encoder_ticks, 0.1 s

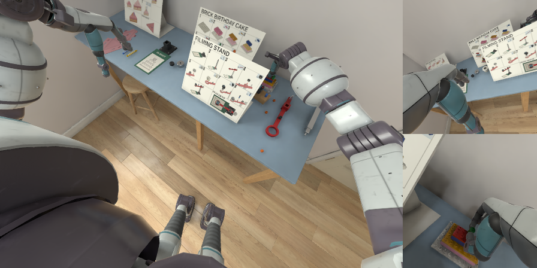R joints 78 28 -63 67 31 -57 56, 948 -175 66, 7 7 -99, 98 -20 6, 2, tips 25 42 133, 27 72 135, 9 56 79. L joints 16 57 30 136 62 -96 24, 493 449 347, 0 0 -100, -100 0 0, 119, tips 21 14 152, 30 -130 154, 6 -130 154. Torso joints 495. Base. Camera 163 19 679, 39 13 -91, 31 -95 0
2934,2362,1331,2813,2396,1394,2682,2,25,42,133,27,72,135,9,56,79,2234,2694,2389,3591,2748,952,2323,119,21,14,152,30,-130,154,6,-130,154,495,0,0,2048

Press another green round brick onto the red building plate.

2931,2364,1331,2817,2395,1394,2684,0,26,49,131,29,64,131,9,56,78,2234,2694,2389,3591,2748,952,2323,119,21,14,152,30,-130,154,6,-130,154,495,0,0,2048
